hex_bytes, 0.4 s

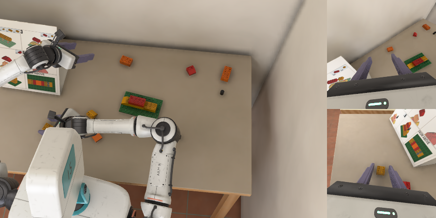R -419 1485 655, -64 70 31, 44 1 90, 54. L -273 1297 876, 40 72 57, 83 -1 -56, 74. Base. Camera 1520, 2 90 44, 100 -2 0

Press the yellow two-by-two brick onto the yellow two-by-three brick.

7AD8018587ED7FD810E388008008008008008006B5800800800
